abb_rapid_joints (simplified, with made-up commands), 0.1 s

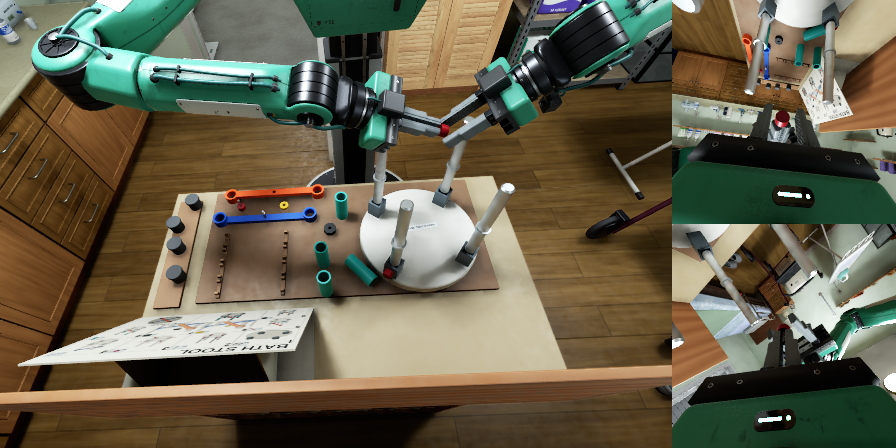R joints 78 38 -90 116 102 -22 2, 492 70 383, 2 92 -39, -88 21 43, 5. L joints 81 57 -86 119 112 -49 -41, 493 103 371, -2 -74 -67, 100 -3 0, 34. Torso joints 777. Base. Camera 916 -107 766, -54 0 -84, 8 100 -5
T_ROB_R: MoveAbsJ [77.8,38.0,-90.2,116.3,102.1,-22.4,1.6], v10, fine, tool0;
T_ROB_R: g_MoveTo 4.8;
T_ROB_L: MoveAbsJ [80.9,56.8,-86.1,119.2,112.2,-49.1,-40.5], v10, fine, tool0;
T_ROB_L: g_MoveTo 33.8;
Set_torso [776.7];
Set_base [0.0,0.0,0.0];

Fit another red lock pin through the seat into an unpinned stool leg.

T_ROB_R: g_MoveTo 0.4;
T_ROB_L: MoveAbsJ [80.9,56.8,-86.0,119.2,112.3,-49.2,-40.6], v10, fine, tool0;
T_ROB_L: g_MoveTo 0.0;
Set_base [0.1,0.1,0.0];
